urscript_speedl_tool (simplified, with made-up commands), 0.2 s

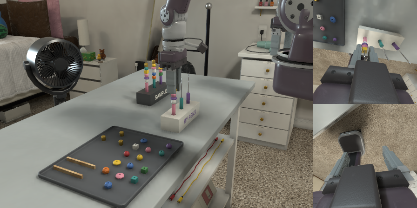R 460 209 1104, 0 100 0, 72 0 69, 94. L 52 285 900, 0 100 -1, 47 0 88, 22. Base. Camera 1206, -1 35 94, 100 1 0

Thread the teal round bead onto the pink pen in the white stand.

right: speedl(in_tool([0.000, 0.000, 0.000, 0.00, 0.00, 0.00]), a=5)
right: rq_move(0)
left: speedl(in_tool([-0.003, -0.010, -0.102, 0.00, 0.00, 0.00]), a=5)
left: rq_move(182)
set_base([0.000, 0.000, 0.00])
